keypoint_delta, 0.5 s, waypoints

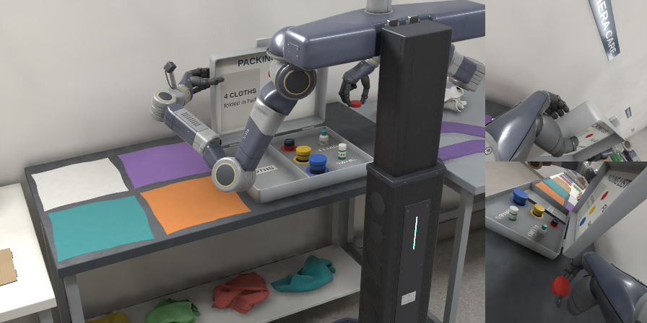R 357 807 2034, 0 100 0, -97 0 -23, 32, tips 15 21 124, 24 69 126, 6 67 125, -10 43 56, -22 42 51. L -105 634 1843, 91 0 42, 42 4 -91, 49, tips 15 -15 124, 21 -79 125, 4 -79 126, -13 -80 121, -27 -82 109. Base. Camera 924, -2 45 89, 100 3 0

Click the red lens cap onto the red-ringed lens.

R500500500485500496514500503t501515497i498490497m501494498r500500500l501499500 L486503529502492498498512505t500501500m500500500r500500500l500500500 B500500500
